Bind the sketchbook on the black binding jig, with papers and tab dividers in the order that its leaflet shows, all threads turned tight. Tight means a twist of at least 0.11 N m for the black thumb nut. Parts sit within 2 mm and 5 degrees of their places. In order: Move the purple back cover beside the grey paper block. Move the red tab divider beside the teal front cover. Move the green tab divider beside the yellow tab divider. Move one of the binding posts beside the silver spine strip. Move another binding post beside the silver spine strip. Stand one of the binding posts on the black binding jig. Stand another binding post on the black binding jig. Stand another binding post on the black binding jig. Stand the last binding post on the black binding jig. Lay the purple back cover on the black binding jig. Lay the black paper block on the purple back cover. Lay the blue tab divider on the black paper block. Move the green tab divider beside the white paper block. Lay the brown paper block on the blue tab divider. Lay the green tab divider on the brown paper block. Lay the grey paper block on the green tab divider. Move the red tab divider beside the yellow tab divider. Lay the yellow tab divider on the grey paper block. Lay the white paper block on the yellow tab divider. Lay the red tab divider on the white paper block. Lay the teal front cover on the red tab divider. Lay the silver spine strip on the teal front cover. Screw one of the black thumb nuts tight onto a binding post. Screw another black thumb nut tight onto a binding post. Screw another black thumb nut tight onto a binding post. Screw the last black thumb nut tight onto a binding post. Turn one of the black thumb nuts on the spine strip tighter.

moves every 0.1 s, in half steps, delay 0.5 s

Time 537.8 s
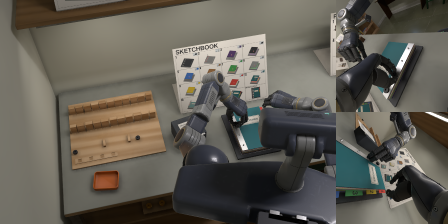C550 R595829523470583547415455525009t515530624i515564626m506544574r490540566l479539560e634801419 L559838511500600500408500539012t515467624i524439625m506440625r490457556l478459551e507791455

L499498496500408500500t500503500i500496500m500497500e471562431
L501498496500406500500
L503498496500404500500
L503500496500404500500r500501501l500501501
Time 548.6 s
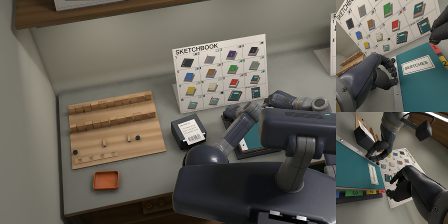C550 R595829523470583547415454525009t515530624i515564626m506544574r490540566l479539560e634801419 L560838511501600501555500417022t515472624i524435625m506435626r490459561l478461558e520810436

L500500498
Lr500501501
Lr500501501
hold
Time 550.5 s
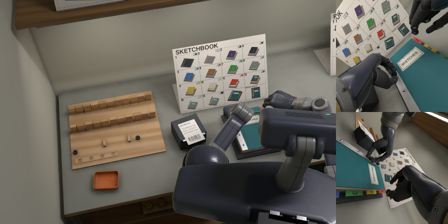C550 R595829523470583547415454525009t515530624i515564626m506544574r490540566l479539560e634801419 L559838511499600499486499401013t516467624i524438625m507440625r490460562l479461556e508814428

L498498498498604498500t500490497
L500498500498604500500r499499499
L500498498500604500500
L500496498500596500500m500506498r499499499l500499499
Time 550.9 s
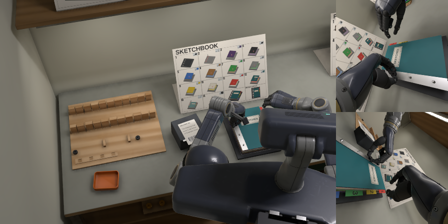C550 R595829523470583547415454525009t515530624i515564626m506544574r490540566l479539560e634801419 L559838511499600500420499439013t515467624i523438625m506440625r491460559l479461553e501810433

L500496498498558500500
L501496496498520498500
Lt499492498i500505499m500504498r500499499l500499500
L499496496502500500500t499494498i500504499
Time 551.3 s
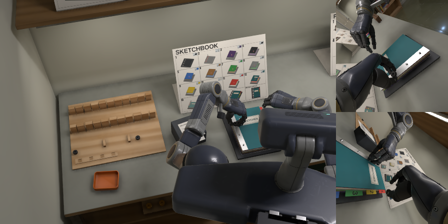C550 R595829523470583547415455525009t515530624i515564626m506544574r490540566l479539560e634801419 L559838511500600501401499514013t515466624i523438625m506440625r490459557l479460552e502797449

hold
Li499503499
hold
hold
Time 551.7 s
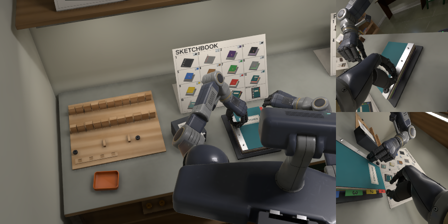C550 R595829523470583547415454525009t515530624i515564626m506544574r490540566l479539560e634801419 L559838511501600500408501539013t515467624i524438625m506440625r490458556l478459551e506790455

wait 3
L501496496500494500500t500497499i500502499m500502499
L501496496500484500500t500499500i500501500m500501500e487506494
L499496496500452500500t500501500i500498500m500498500
L499496496500422500500t500503500i500497500m500497500
L499496496500408500500i500497500
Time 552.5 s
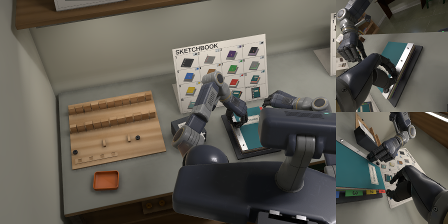C550 R595829523470583547415454525009t515530624i515564626m506544574r490540566l479539560e634801419 L559838511500600500408500539013t514467624i524439625m506440625r490457556l478458551e506790455

L501498496500404500500
L503498496500404500500
L503498496500406500500
L502500498500406500500
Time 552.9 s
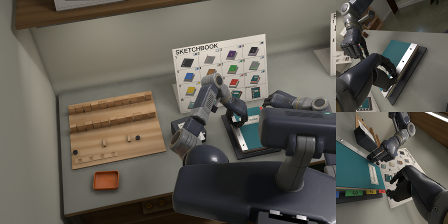C550 R595829523470583547415454525009t515530624i515564626m506544574r490540566l479539560e634801419 L559838511500600500401500514016t514469624i524438625m506438626r490457556l478458551e500798447

L503500496500404500500
L503498496500404500500m500499500r500501502l500501501
L502500498500406502500r500501504l501502503
L502502498500406502500l500501502e539494520
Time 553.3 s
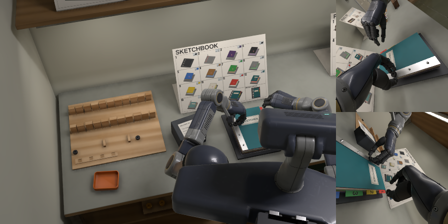C550 R595829523470583547415454525009t515530624i515564626m506544574r490540566l479539560e634801419 L559837511500600500417500445020t514471624i524436625m506436626r490457556l478458551e500810433

L502502498500404502500t501501500i500499500r500503504l501501505
L500500498500404502500r500501505
L502500498500410502500l500500503
L503500496500444502500r500499503l500500502
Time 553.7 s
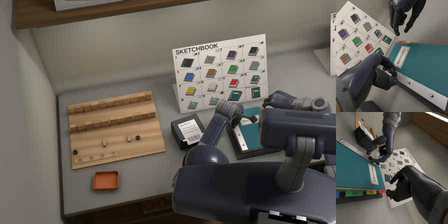C550 R595829523470583547415454525009t515530624i515564626m506544574r490540566l479539560e634801419 L559837510501600500474500403020t514471624i524435625m506436626r490458557l478459552e507814428

Lr500500502l500500502
Lr500500502
hold
Ll501501501
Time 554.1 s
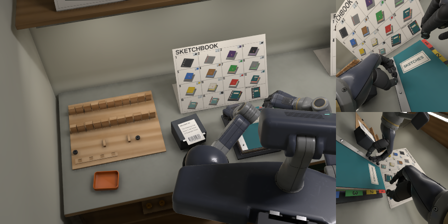C550 R595829523470583547415455525009t515530624i515564626m506544574r490540566l479539560e634801419 L559838511501600501544500410022t515472624i524435625m506435626r490460563l479460557e518811435

hold
L500500500
L500502500
L500500498500498500500
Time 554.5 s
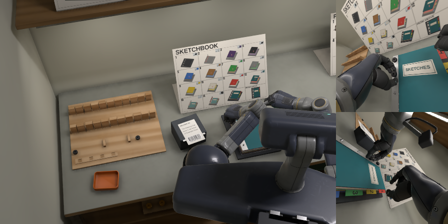C550 R595829523470583547415454525009t515530624i515564626m506544574r490540566l479539560e634801419 L560838510500600501558500418022t515472624i524435625m506435626r490460566l478460559e520810436

hold
L498498498500500500500
hold
L500500498500502500500t500496500i500504500m501505499
L500498498500506500500
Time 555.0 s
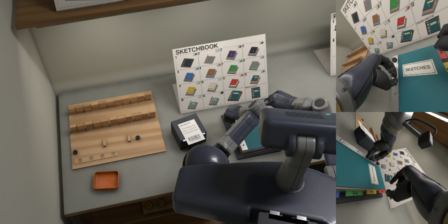C550 R595829523470583547415454525009t515530624i515564626m506544574r490540566l479539560e634801419 L560838511500600500558500418022t515472624i524434625m506435626r490460566l479461560e520809436

L500498498500510500500i500505500m500505500
L498498498500514500500t500497500m500499500
L498498498500522500500t500499500i500501500m500501500
L500500498500530500500t500494498i499502499m500503498r500500498l500500498e475506490
